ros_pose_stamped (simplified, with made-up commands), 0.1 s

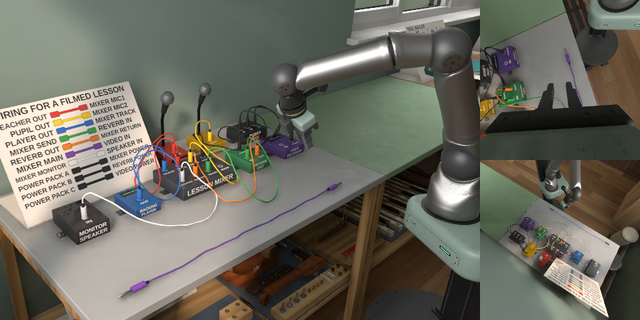R 458 -137 178, -43 -26 -87, -25 95 -17, 24. Base. Camera 994 938 687, -28 -86 -43, -95 30 3
pose: {position: {x: 0.4579, y: -0.1370, z: 0.1782}, orientation: {x: 0.100, y: -0.960, z: 0.112, w: 0.234}}
gripper: {position: 0.0236}
base: {forward: 0.0000, left: 0.0000, turn_left: 0.000}

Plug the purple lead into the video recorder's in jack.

pose: {position: {x: 0.4197, y: -0.1342, z: 0.1553}, orientation: {x: 0.139, y: -0.937, z: 0.107, w: 0.302}}
